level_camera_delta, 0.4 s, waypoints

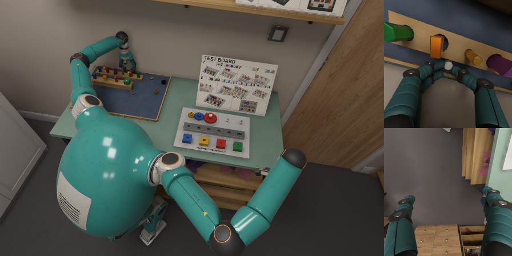R 330 811 325, 0 100 0, 17 0 99, 126, tips 0 -75 146, 12 74 147, -12 74 147. L -368 993 1207, 0 100 1, -100 0 -9, 12, tips 0 15 144, 12 -14 146, -12 -16 146. Base. Camera 1824, 4 80 60, 100 -5 0

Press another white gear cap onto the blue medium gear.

R500500500i500500500m500500500 L498501502500500500493t500497499i500505498m500504499 B500500500
